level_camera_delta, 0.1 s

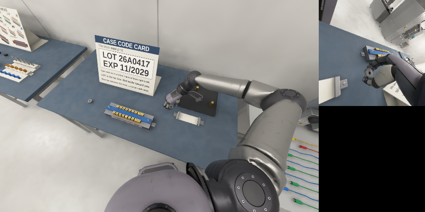R 65 553 328, -1 100 0, -95 -1 -32, 22, tips 12 22 104, 20 55 105, 6 57 106, -8 36 47. Base. Head -10 59. Camera 646, 0 86 52, 100 0 0

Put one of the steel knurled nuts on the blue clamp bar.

R440501472500465500485t500508498i499496499m500496499r500500500 B500500500
